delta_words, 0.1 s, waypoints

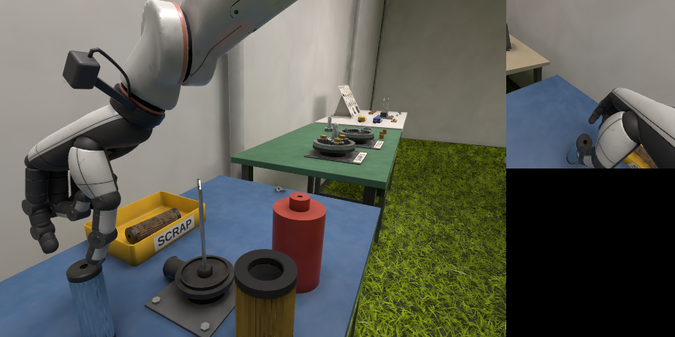R -240 210 315, -7 98 -20, -95 -1 30, 35, tips 21 27 176, 22 106 178, 9 62 105, -14 58 93, -30 56 85. Camera 383, 0 31 95, 100 0 0

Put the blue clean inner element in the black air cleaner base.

R down 2 tipaway 0t501500500i500500500m500500500r500500500l500500499
